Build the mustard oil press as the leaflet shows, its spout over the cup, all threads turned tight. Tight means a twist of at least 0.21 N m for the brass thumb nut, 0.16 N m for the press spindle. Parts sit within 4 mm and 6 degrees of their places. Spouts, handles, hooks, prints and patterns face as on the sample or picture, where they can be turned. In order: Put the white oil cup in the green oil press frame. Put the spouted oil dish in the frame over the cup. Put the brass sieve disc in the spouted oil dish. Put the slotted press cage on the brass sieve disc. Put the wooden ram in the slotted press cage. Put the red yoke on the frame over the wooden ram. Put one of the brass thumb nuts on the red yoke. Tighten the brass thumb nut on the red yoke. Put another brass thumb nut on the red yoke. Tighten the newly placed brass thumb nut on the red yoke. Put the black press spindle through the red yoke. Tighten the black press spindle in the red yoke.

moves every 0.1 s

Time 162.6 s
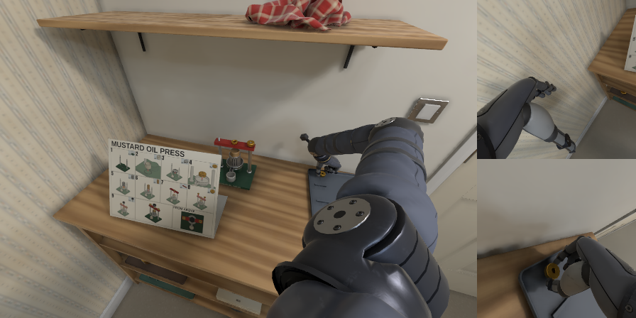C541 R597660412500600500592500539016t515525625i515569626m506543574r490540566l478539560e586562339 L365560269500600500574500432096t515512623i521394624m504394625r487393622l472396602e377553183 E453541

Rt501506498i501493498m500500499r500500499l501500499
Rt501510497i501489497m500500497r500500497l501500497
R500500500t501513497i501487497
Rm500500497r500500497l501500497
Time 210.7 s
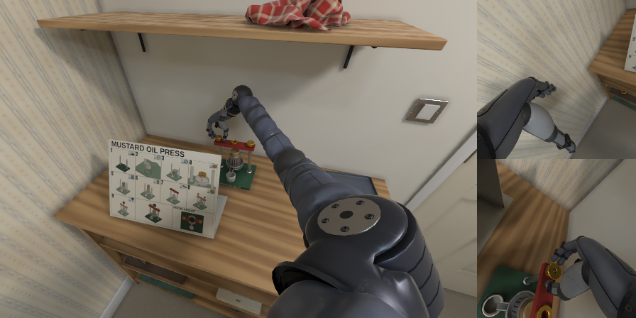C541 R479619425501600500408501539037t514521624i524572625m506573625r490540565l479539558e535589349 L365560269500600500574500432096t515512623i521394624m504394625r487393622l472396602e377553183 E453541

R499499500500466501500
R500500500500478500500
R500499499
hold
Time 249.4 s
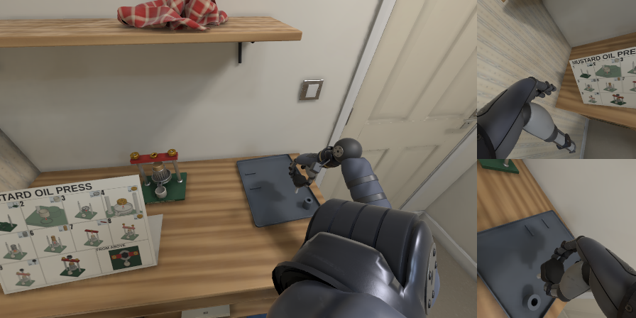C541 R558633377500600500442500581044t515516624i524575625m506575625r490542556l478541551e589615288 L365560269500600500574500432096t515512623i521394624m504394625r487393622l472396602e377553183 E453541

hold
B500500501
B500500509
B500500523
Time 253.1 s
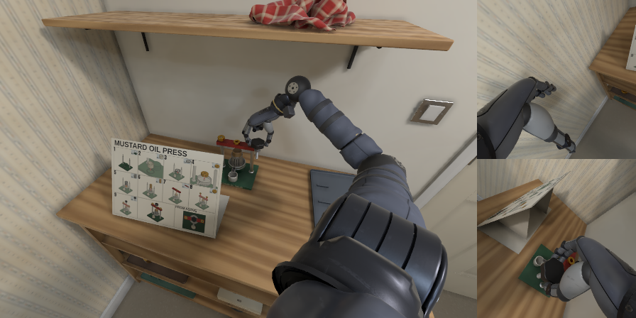C541 R517603395501600499402501519044t516517624i524576625m506575625r490543556l478542551e585581335 L365560269500600500574500432096t515512623i521394624m504394625r487393622l472396602e377553183 E453541

R484493519501489501500
R486493520501489501500
R486494521500489501500
R484494521500488500500
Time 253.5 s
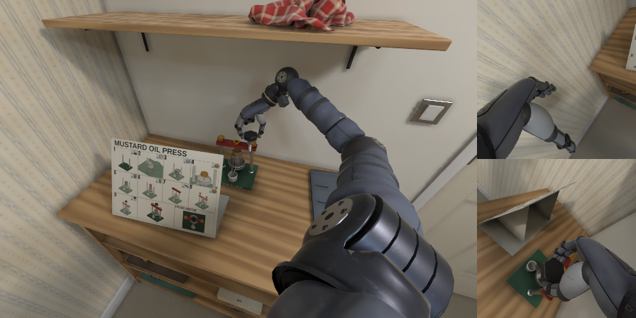C541 R511601404500600499400500502044t516516624i524576625m506575625r490543556l478542551e574577344 L365560269500600500574500432096t515512623i521394624m504394625r487393622l472396602e377553183 E453541

R484493521501488500500
R483493522501488500500
R481493526501487500500
R480493526501487500500
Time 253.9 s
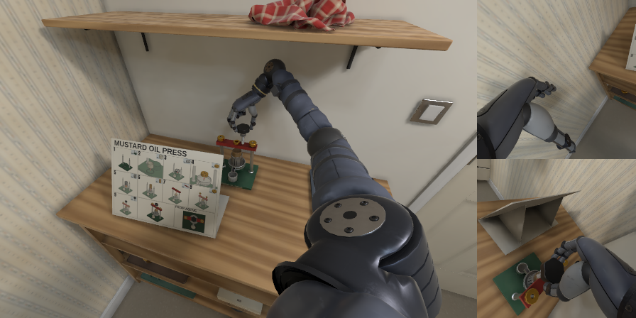C541 R503599414500600500401500484044t516516624i524576625m506575625r490543556l478542551e554574353 L365560269500600500574500432096t515512623i521394624m504394625r487393622l472396602e377553183 E453541

R483496521500491500500
R489500513500496500500
R496501506
hold
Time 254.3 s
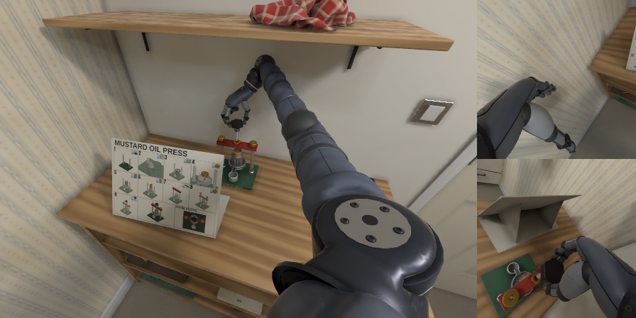C541 R499598420500600499403500475044t516516624i524576625m506575625r490543556l478542551e540566356 L365560269500600500574500432096t515512623i521394624m504394625r487393622l472396602e378553183 E453541

hold
hold
R499504501501500500500
R499509501
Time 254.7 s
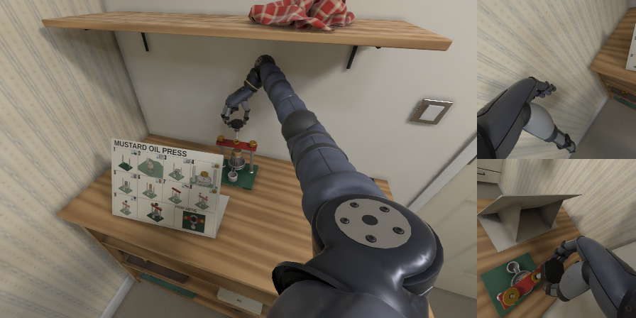C541 R498598420500600500403500476044t516516624i524576625m506575625r490543556l478542551e539566356 L365560269500600500574500432096t515512623i521394624m504394625r487393622l472396602e377553183 E453541

R500512500
R501513499t500515497
R500512500
R500512500
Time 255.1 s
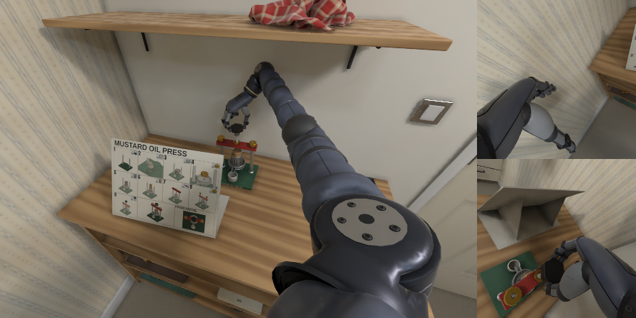C541 R498604421500600500403500475044t516517624i524576625m506575625r490543556l478542551e540569356 L365560269500600500574500432096t515512623i521394624m504394625r487393622l472396602e377553183 E453541

R500511500
R500509499
R500506499
R500504500
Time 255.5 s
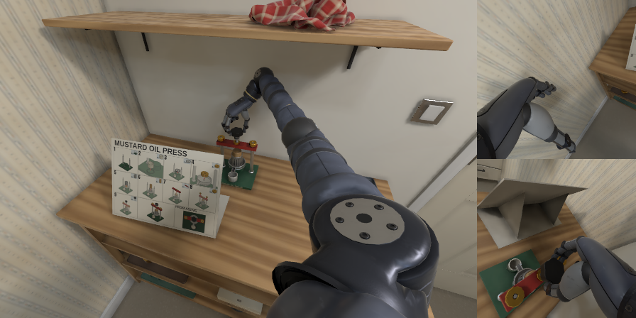C541 R498609420500600500403500475044t515517624i524576625m506575625r490543556l478542551e540571355 L365560269500600500574500432096t515512623i521394624m504394625r487393622l472396602e377553183 E453541

R500502500
hold
hold
hold
hold
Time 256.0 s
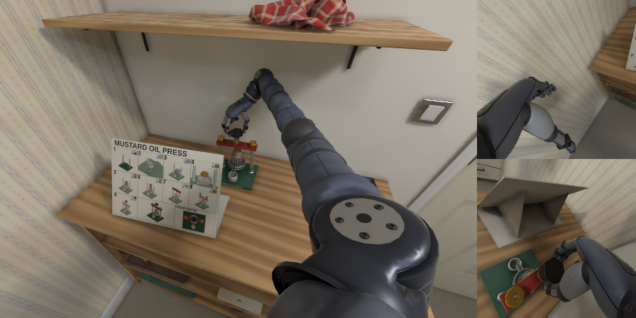C541 R498609420500600500403500475044t515517624i524576625m506576625r490543556l478542551e540571355 L365560269500600500574500432096t515512623i521394624m504394625r487393622l472396602e377553183 E453541

R501500500500508500500t500517497i499491498m499491497
R501500500500518500500t501524495i498487498m499488496
R502500501500530500500t501525495m499488496
R502500501500540500500t502527494i498486498m500486496
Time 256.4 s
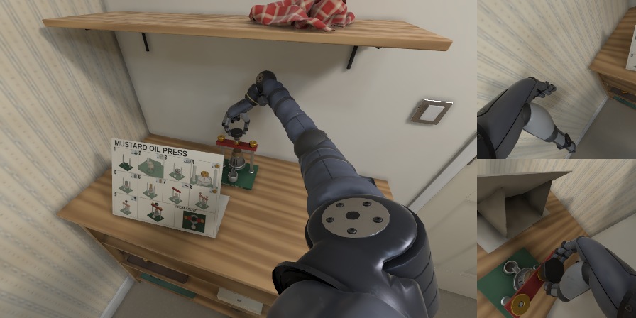C541 R499609421501600500400501499043t515518624i524576625m506575625r490543556l478542551e549577353 L365560269500600500574500432096t515512623i521394624m504394625r487393622l472396602e377553183 E453541

R501500501500546500500t502526494
R500500500500549501500t501523494m500487496e533517484
R500500500500551501500t501520496i499488498m500489497e513526485
R500500500500553500500t501519496i499489498m500490497e498528488
